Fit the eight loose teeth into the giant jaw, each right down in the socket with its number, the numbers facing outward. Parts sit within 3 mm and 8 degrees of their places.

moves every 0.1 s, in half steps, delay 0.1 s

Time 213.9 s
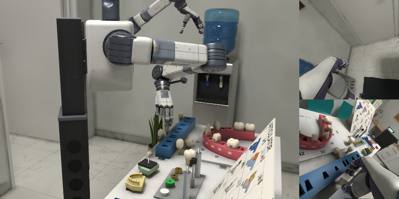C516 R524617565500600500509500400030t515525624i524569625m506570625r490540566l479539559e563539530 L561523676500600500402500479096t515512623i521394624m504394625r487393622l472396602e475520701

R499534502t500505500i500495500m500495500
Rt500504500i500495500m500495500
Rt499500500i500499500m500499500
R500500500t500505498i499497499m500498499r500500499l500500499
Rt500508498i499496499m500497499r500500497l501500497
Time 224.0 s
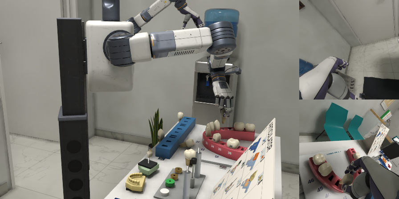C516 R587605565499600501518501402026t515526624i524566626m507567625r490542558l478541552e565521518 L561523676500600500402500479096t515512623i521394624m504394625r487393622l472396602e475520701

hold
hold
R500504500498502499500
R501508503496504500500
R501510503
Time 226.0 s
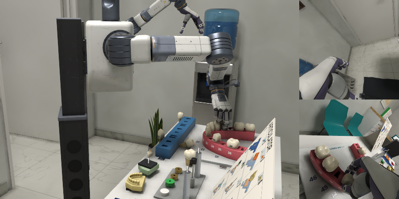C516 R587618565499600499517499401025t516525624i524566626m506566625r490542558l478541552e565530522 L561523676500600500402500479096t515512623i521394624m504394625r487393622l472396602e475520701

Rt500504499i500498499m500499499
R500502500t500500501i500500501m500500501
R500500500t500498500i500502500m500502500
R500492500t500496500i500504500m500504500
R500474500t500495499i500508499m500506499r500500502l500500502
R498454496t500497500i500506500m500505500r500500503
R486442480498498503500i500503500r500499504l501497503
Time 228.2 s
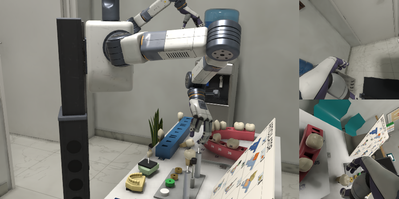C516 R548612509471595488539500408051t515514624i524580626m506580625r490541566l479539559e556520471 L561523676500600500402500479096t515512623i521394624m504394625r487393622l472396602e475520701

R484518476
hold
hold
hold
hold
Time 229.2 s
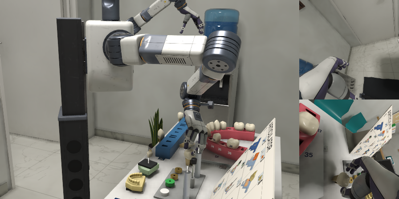C516 R543620503469594485543500410044t515517624i524576626m506576625r490541566l479539559e555528467 L561523676500600500402500479096t515512623i521394624m504394625r487393622l472396602e475520701

Rt500504500i500494500m500495500
Rt499500500i500494500m500495500
Rt500499500i499499500m500498500
Rt500506499i499498499r500500499
Rt501512498i499497499m500498499r500500497l500500498
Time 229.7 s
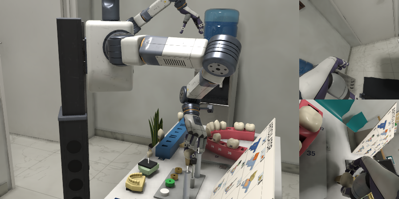C516 R543624503469594485543500410037t515518625i524570626m506570625r490541566l479539559e555530468 L561523676500600500402500479096t515512623i521394624m504394625r487393622l472396602e475520701

Ri500496499l501500497
R503488502500496500500i500494499m500496499r500500497
R511470502500486500500r500500497l501501497
R525452506500468500500
R541444509500448500500r500500497l500500498
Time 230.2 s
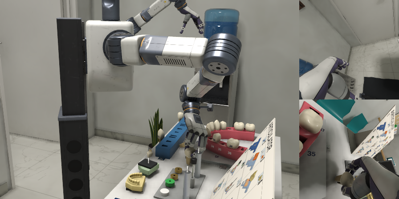C516 R544621503470594484546500411035t515520624i524570626m506571625r490540562l479539556e555528468 L561523676500600500402500479096t515512623i521394624m504394625r487393622l472396602e475520701

R553444513500434500500l500500498
R557450514500426500500r499500497l500500498e481464474
R558460512500424500500e470484456
R558466512500424500500i499494499r500501498l500501498e460508436
R557470511500424500500e448522424
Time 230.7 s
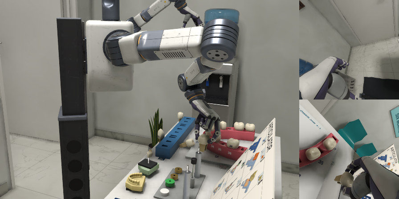C516 R556609505481594471585501447035t515520624i524570626m506571625r490540558l479540553e551519463 L561523676500600500402500479096t515512623i521394624m504394625r487393622l472396602e475520701

R558474509501424498500e434534415
R558478509501422498500r499501499l500501499e424540414
R559478508501422498500e420532423
R559482508500424500500e426524436
R560486509500424500500r500501499e431516444
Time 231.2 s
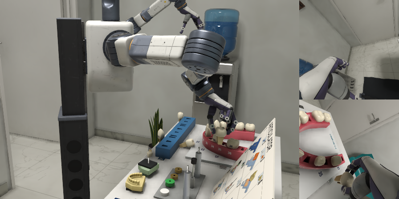C516 R571602508503594466599501510035t515520624i524570626m506571625r490542556l478541551e536526444 L561523676500600500402500479096t515512623i521394624m504394625r487393622l472396602e475520701

R559490508502422501500e439508458
R559494508502422501500
R559502508503424499500
R557512507503428499500
R551522505503438499500
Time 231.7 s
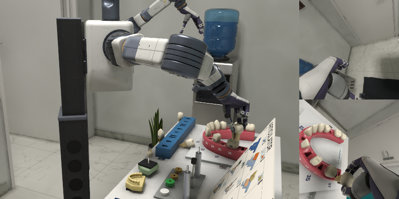C516 R586600510522594473573502568035t515520624i524570626m506571625r490543556l478541551e524527436 L561523676500600500402500479096t515512623i521394624m504394625r487393622l472396602e475520701

R536534506503456499500e523476516
R521532504503474499500e529466522
R509516501
hold
R498500499500500500500
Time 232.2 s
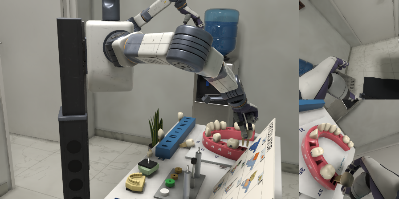C516 R595606512530594484546501589035t515520624i524570626m506571625r490543556l478541551e528522438 L561523676500600500402500479096t515512623i521394624m504394625r487393622l472396602e475520701

hold
hold
R499504497501500498500
R499508497503502495500
R498510496
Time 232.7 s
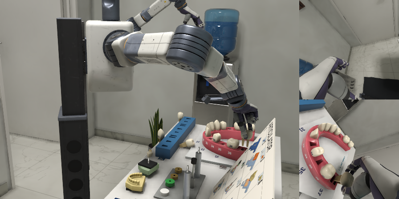C516 R595606511530594484546501589035t515520624i524570626m506571625r490543556l478541551e528522438 L561523676500600500402500479096t515512623i521394624m504394625r487393622l472396602e475520701

R498512499
R500512500
R500512500
R500512500
R500512500
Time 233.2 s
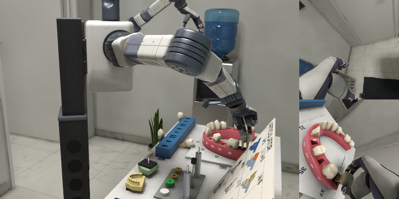C516 R595609511532594485547499588035t515520624i524570626m506571625r490543556l478541551e527525438 L561523676500600500402500479096t515512623i521394624m504394625r487393622l472396602e475520701

R500512500
R500508500
hold
hold
hold
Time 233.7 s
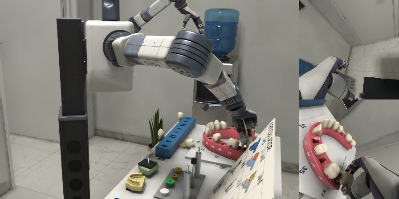C516 R595612511532594485547499588035t515520624i524570626m506571625r490543556l478541551e528526438 L561523676500600500402500479096t515512623i521394624m504394625r487393622l472396602e475520701

R500510500
R499522502t502509499m500495498r500501500
R502530501
R502530501
R502526501
R500518500
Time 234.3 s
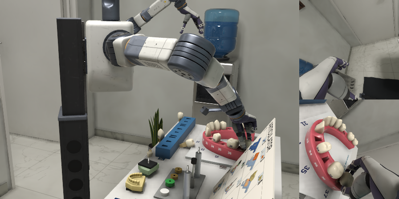C516 R595617511532594485547499588035t516520625i524570626m506570625r490543556l478541551e530528439 L561523676500600500402500479096t515512623i521394624m504394625r487393622l472396602e475520701

R500508500
hold
hold
hold
R499506497t500505499i500498499m500498499
Rt501500500i500501500m500500501
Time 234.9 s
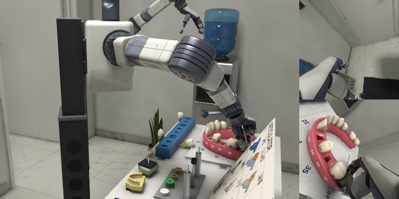C516 R595618512532594485547498588035t516520625i524570626m506570625r490543556l478541551e530529440 L561523676500600500402500479096t515512623i521394624m504394625r487393622l472396602e475520701

R499502497t500498500i500502500m500502500
R501496498t500496500i500504500m500504500
R500476500t500495500i500509500m500507500r500499502l500499501
R500450500t499498500i500507500r500500504l501498505
R500420500t499500500i500503500r500499504l500499504e480458490
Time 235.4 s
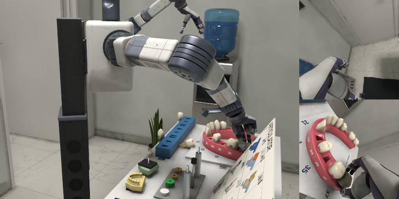C516 R595616511532594485547499588046t516514625i524577625m506576625r490543557l478541551e530528439 L561523676500600500402500479096t515512623i521394624m504394625r487393622l472396602e475520701

R500404500r500497504l500499503e477446491
R500402504t500501500r500497504l500499504e482436498
R498428503t500501500r500499505l501499504e487452502
R499466502l501500504
Rr500500502l501500502
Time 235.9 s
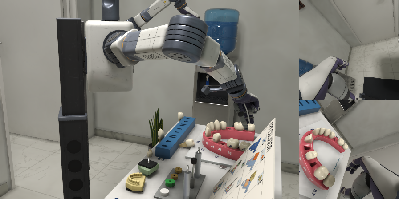C516 R594596512532594485547498588047t515516625i524578625m506577625r490540565l479539558e525516437 L561523676500600500402500479096t515512623i521394624m504394625r487393622l472396602e475520701

Rr500500501
R502500501
hold
hold
hold
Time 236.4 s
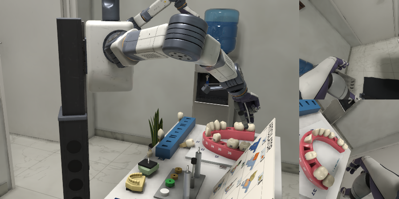C516 R595596512532594485547499588047t515516625i524578625m506577625r490540566l479539560e525516438 L561523676500600500402500479096t515512623i521394624m504394625r487393622l472396602e475520701

R488500509500522500500t500505500i500495500m500495500e500520496
R476500516499544502500e508536498
R468502522500564500500t500502500i500499500m500499500e524544507
R464506525500572500500t500506499i500498500m500498499r500500499l500501499e544540524
R461512530501578498500t499500500i499500500m500499500r499500500l500501500e566532545
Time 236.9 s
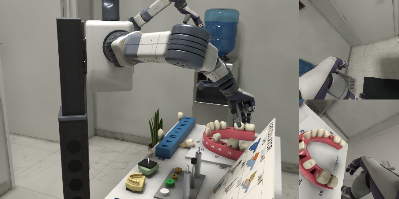C516 R590596515525594475571499570039t515520625i524574625m506574625r490540566l479539560e527521438 L561522676500600500402500479096t515512623i521394624m504394625r487393622l472396602e475520701

R462516531502578501500t500504500i500497500m500497500r500500499
R463516529502578501500t500499500i500499500m500500501r500500501
R463518526500578500500l500499500
R458520526499578502500m500501500e584504600
R459520524499578502500e573508599
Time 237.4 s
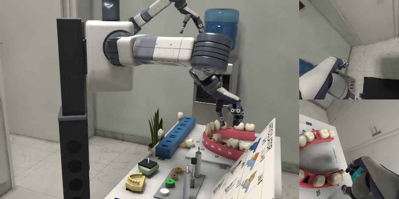C516 R579600521506594467599498512035t515522624i524572625m506572626r490540566l479539560e545526453 L561523676500600500402500479096t515512623i521394624m504394625r487393622l472396602e475520701

R462520524499580502500e561516596
R459524524499580502500e552512595
R459522524499578502500e544486593
R460520523499578502500e535472592
R461522521500578500500e527470587
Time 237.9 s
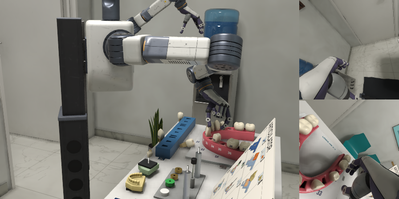C516 R569605527483594471586499448036t515521624i524572625m506573625r490540566l478539560e559528476 L561523676500600500402500479096t515512623i521394624m504394625r487393622l472396602e475520701

R461522521500580500500e519484565
R461524521502580501500e513494552
R459526522502578501500e509508536
R459526522501578498500e506518525
R459528522500578500500
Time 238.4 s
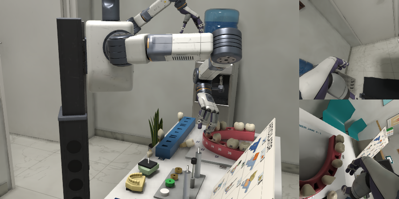C516 R558611533470595488535499406036t515521624i524572625m506573625r490540566l478539560e564525492 L561523676500600500402500479096t515512623i521394624m504394625r487393622l472396602e475520701

R460528520500576500500
R462530519502572501500
R467532515501560498500
R477530511501544498500
R487518506500524500500
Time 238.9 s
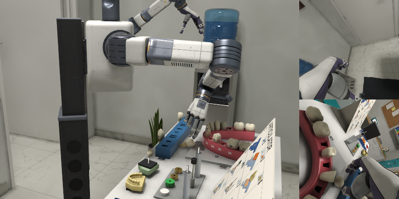C516 R549618539469595507477499403036t515521624i524572625m506573625r490540566l478539560e564534491 L561523676500600500402500479096t515512623i521394624m504394625r487393622l472396602e475520701

hold
R498500499502502501500
R500500500
hold
R500510500
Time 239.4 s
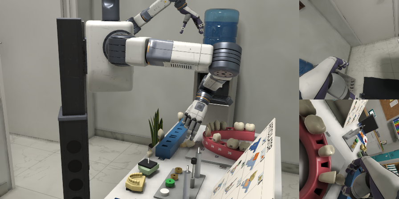C516 R548620539469595510470500405036t515521624i524572625m506573625r490540566l478539560e564536490 L561523676500600500402500479096t515512623i521394624m504394625r487393622l472396602e475520701

R498528499
R498540499t500510500i500490500m500490500
R499542497t500504500i500498500m500498500r500500499
R501532498t500503500i500497500m500496500
R500518500t500504500i500496500m500495500
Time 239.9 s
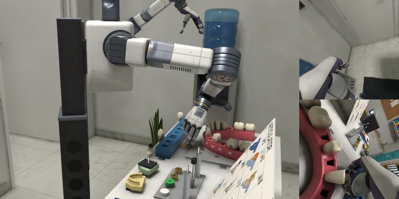C516 R548627539469595510470500405026t515527624i524567625m506568625r490540566l478539559e564540491 L561523676500600500402500479096t515512623i521394624m504394625r487393622l472396602e475520701

Rt500504500m500495500
Rt500500499i500499500m500499500
Rt500505499i499498499m500499499l501501499
Rt501508498m500498498r500500497l501500497
Ri499497499l501500497
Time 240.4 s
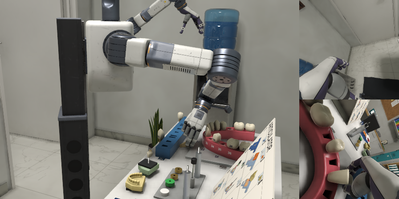C516 R548629539469595510470500405023t515527624i524566626m506565625r490540565l479539559e564541491 L561523676500600500402500479096t515512623i521394624m504394625r487393622l472396602e475520701

Ri500496499m500496499r500500497
Rr500500497l500500498
R500498500l500500498
R500496500m500497499r500500497l500501498
R500492500
R500484500
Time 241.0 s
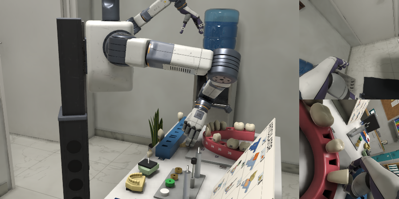C516 R548628539469595510470500405022t515528624i524566625m506565625r490540560l479539554e564541491 L561523676500600500402500479096t515512623i521394624m504394625r487393622l472396602e475520701

R500478500r500501499l500501498
R500472500
R500472500500502500500
R500480500r500501499
hold
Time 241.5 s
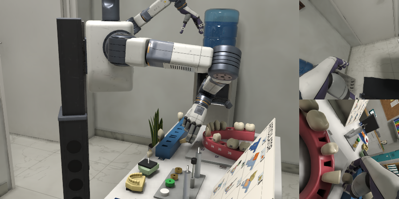C516 R548623539470595510470500405022t515528624i524566625m506565625r490541559l478541552e564538490 L561523676500600500402500479096t515512623i521394624m504394625r487393622l472396602e475520701

hold
hold
R502476501500496500500e502476501
R506446501499492497500
R516416505497474489500
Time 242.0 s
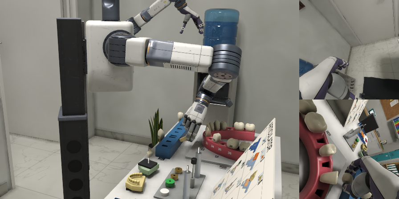C516 R548621539469595510470500405022t515528624i524566625m506565625r490541558l478541552e564536490 L561523676500600500402500479096t515512623i521394624m504394625r487393622l472396602e475520701

R524408507497458482500
R533416508496440476500
R537438509498432473500e498424534
R540458508501428472500e494422529
R541472506506426471500e489432514
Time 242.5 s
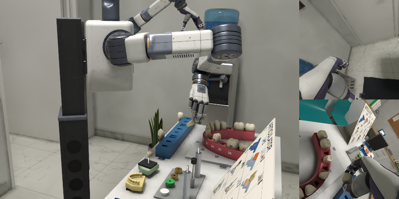C516 R554602540483599499508500400022t515528624i524566625m506565625r490541558l478541552e564520494 L561523676500600500402500479096t515512623i521394624m504394625r487393622l472396602e475520701

R539482505509428473500
R542490504512426472500
R543498503516426474500e486492442
R544502501519426476500
R544506501523426481500e470516395
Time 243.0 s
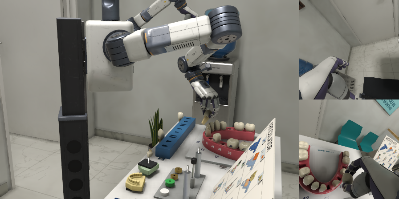C516 R566598542506600504565499424022t515528624i524566625m506565625r490541558l478541552e561509491 L561523676500600500402500479096t515512623i521394624m504394625r487393622l472396602e475520701

R544510501525426482500e459538372
R545516499527426486500e440568349
R546520498528428489500e422584344
R550522498530428493500e410584363
R551528496531428495500
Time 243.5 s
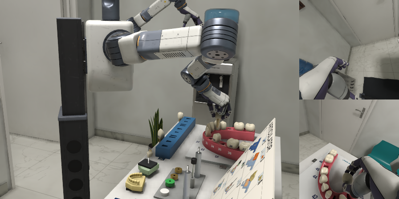C516 R576600544508595530597499477022t515528624i524566625m506565625r490541558l478541552e549520460 L561523676500600500402500479096t515512623i521394624m504394625r487393622l472396602e475520701

R551532496531428500500
R549534500528430503500
R550540502527436505500
R553542505527440505500e562454575
R547546500522450506500e567480586
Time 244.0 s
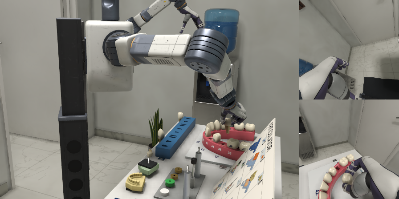C516 R587608545482585549593498536022t515528624i524566625m506565625r490541558l478541552e542523450 L561522676500600500402500479096t515512623i521394624m504394625r487393622l472396602e475520701

R529550499514462508500e551516566
R514542499507476507500
R504522500
hold
hold
